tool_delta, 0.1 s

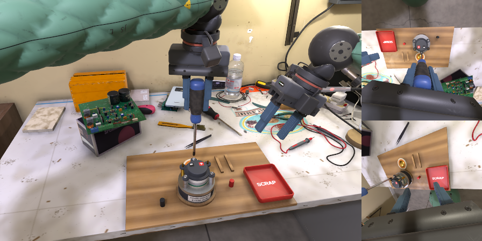R 218 338 465, -42 91 -7, 89 42 16, 60. L 35 259 449, 0 100 0, -100 0 8, 29. Camera 1261, 0 56 83, 100 -1 0

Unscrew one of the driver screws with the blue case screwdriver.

R500500500 L500500503500500501471
